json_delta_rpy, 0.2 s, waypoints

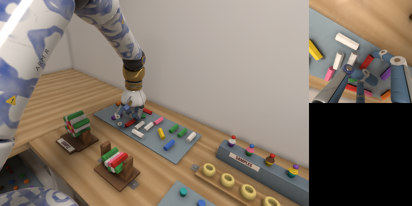R 559 80 846, 0 -1 -100, 17 99 -1, 58, tips 0 29 103, 36 21 147, -35 20 146. Base. Camera 81 -240 1252, 79 39 -48, 47 -88 7

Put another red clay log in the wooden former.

{"arm": {"position": {"x": 0.2, "y": -0.1, "z": -2.8}, "rotation": {"roll": 0.0, "pitch": -0.1, "yaw": 0.0}, "thumb": {"thumb_x": 0.0, "thumb_y": 0.0, "thumb_z": -1.1}, "index": {"index_x": 0.0, "index_y": 0.1, "index_z": -0.1}, "middle": {"middle_x": -0.1, "middle_y": 0.0, "middle_z": -0.1}}, "base": {"forward": -0.1, "left": -0.2, "turn_left": 0.0}}
